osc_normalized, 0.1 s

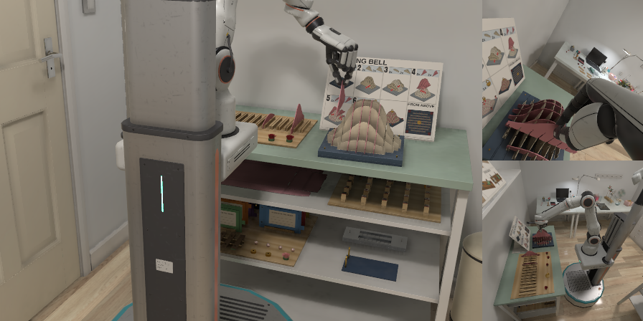R 546 -291 994, 1 -11 -99, -10 -99 11, 0, tips 21 59 176, 23 76 178, 9 64 89, -14 61 80, -31 60 72. Base. Camera -1278 -541 1372, 89 29 -35, 32 -95 2

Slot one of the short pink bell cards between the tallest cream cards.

[-0.013, -0.026, -0.021, 0.000, 0.000, 0.000, 1.00, 0.000, 0.000, 0.000, 0.000, 0.000, 0.000, 0.000, 0.000, 0.000, 0.000, 0.000, 0.000, 0.000, 0.000, 0.000, 0.000, 0.000, 0.000]
